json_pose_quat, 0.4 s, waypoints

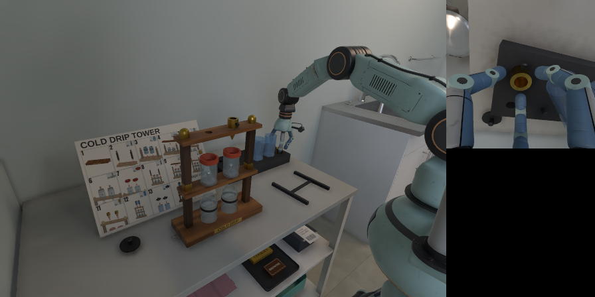R 623 -152 77, -2 7 -100, 27 96 6, 48, tips 0 -32 147, 27 16 147, -28 16 147. Base. Camera -106 705 568, 74 -52 -42, -57 -82 3
{"arm": {"position": [0.623, -0.152, 0.077], "rotation": [0.015, -0.135, -0.990, -0.032], "gripper": 0.048, "thumb": [0.000, -0.032, 0.147], "index": [0.027, 0.016, 0.147], "middle": [-0.028, 0.016, 0.147]}, "base": [0.000, 0.000, 0.000]}

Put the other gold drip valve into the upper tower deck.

{"arm": {"position": [0.624, -0.152, 0.071], "rotation": [0.014, -0.125, -0.992, -0.031], "gripper": 0.039, "thumb": [0.000, -0.027, 0.147], "index": [0.023, 0.013, 0.147], "middle": [-0.024, 0.013, 0.147]}}
